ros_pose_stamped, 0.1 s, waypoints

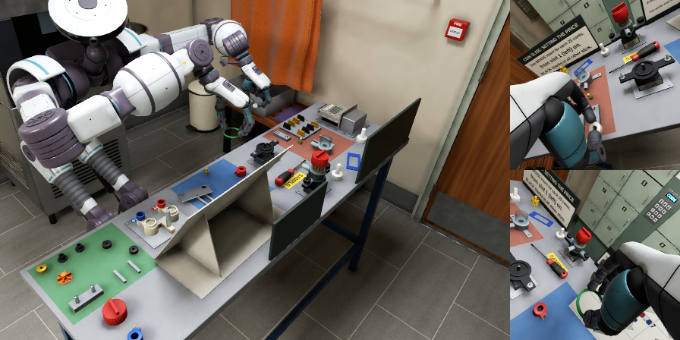R 727 -7 241, 1 0 -100, 99 17 1, 36, tips 21 30 153, 34 83 155, 9 89 155. L 633 347 132, 0 1 -100, -100 -3 0, 6, tips 25 -38 134, 27 -74 135, 9 -55 79. Base. Camera 1272 -976 915, -34 72 -60, 88 47 6
right_pose: {position: {x: 0.7273, y: -0.0073, z: 0.2409}, orientation: {x: 0.644, y: 0.765, z: 0.001, w: 0.003}}
right_gripper: {position: 0.0358}
right_thumb: {thumb_x: 0.0209, thumb_y: 0.0297, thumb_z: 0.1530}
right_index: {index_x: 0.0336, index_y: 0.0831, index_z: 0.1549}
right_middle: {middle_x: 0.0086, middle_y: 0.0887, middle_z: 0.1545}
left_pose: {position: {x: 0.6328, y: 0.3466, z: 0.1320}, orientation: {x: -0.719, y: 0.695, z: 0.005, w: 0.002}}
left_gripper: {position: 0.0057}
left_thumb: {thumb_x: 0.0245, thumb_y: -0.0385, thumb_z: 0.1336}
left_index: {index_x: 0.0267, index_y: -0.0740, index_z: 0.1352}
left_middle: {middle_x: 0.0088, middle_y: -0.0552, middle_z: 0.0787}
base: {forward: 0.0000, left: 0.0000, turn_left: 0.000}

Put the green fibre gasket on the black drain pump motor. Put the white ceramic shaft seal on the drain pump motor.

right_pose: {position: {x: 0.7487, y: 0.1016, z: 0.2025}, orientation: {x: 0.641, y: 0.768, z: 0.007, w: 0.003}}
right_gripper: {position: 0.0215}
right_thumb: {thumb_x: 0.0215, thumb_y: 0.0374, thumb_z: 0.1523}
right_index: {index_x: 0.0329, index_y: 0.0796, index_z: 0.1539}
right_middle: {middle_x: 0.0086, middle_y: 0.0869, middle_z: 0.1537}
left_pose: {position: {x: 0.6333, y: 0.3470, z: 0.1327}, orientation: {x: -0.719, y: 0.695, z: 0.003, w: 0.003}}
left_gripper: {position: 0.0000}
left_thumb: {thumb_x: 0.0235, thumb_y: -0.0435, thumb_z: 0.1306}
left_index: {index_x: 0.0270, index_y: -0.0695, index_z: 0.1331}
left_middle: {middle_x: 0.0088, middle_y: -0.0552, middle_z: 0.0786}
base: {forward: 0.0001, left: 0.0002, turn_left: 0.000}
